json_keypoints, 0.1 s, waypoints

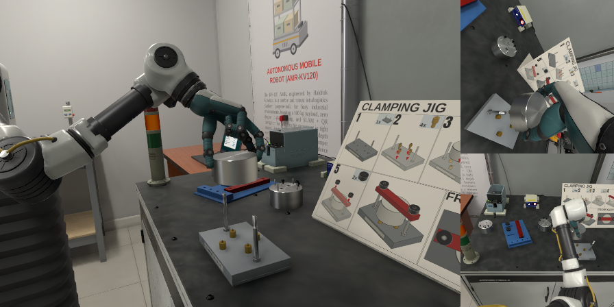R 494 -558 158, -5 -42 -91, 99 -12 0, 82, tips 15 0 125, 25 98 127, 7 96 126, -10 43 56, -22 42 51. Base. Camera 221 -1089 282, 44 88 -19, 89 -46 -6
{"arm": {"points": [499.6, -508.2, 267.1, 443.3, -551.9, 157.9, 544.6, -564.2, 158.3], "thumb": [15.3, -0.4, 125.4], "index": [24.6, 97.6, 126.7], "middle": [6.6, 95.8, 125.6], "ring": [-10.2, 42.7, 55.6], "little": [-21.9, 41.8, 50.6]}, "base": [0.0, 0.0, 0.000]}

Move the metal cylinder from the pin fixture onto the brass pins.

{"arm": {"points": [493.8, -532.4, 256.5, 442.2, -574.1, 147.6, 526.8, -590.3, 147.8], "thumb": [14.1, 35.4, 123.4], "index": [23.3, 85.4, 128.8], "middle": [6.2, 76.6, 123.5], "ring": [-10.6, 42.2, 56.1], "little": [-21.5, 41.8, 50.6]}, "base": [0.1, 0.1, 0.000]}
